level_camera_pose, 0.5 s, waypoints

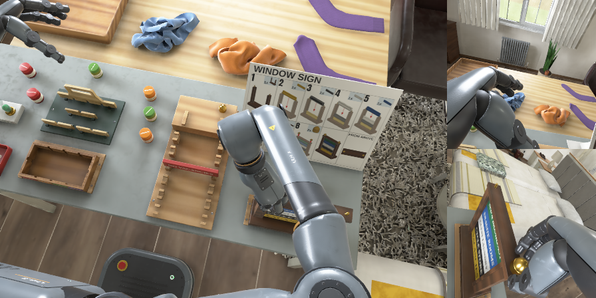R 106 779 186, 1 100 0, 60 0 -80, 34, tips 17 22 124, 26 72 124, 6 72 125, -13 40 67. L -333 541 461, 74 67 8, 14 -3 -99, 96, tips 17 13 122, 29 -106 123, 6 -107 125, -18 -107 121. Base. Camera 1858, 0 93 36, 100 0 0
R526695297501600500560500420034t500500500i500500500m500500500r500500500 L417635365574567508514497401096t500500500i500500500m500500500r500500500 B500500500

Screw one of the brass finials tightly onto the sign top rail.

R526695297501600500599499511034m500501499
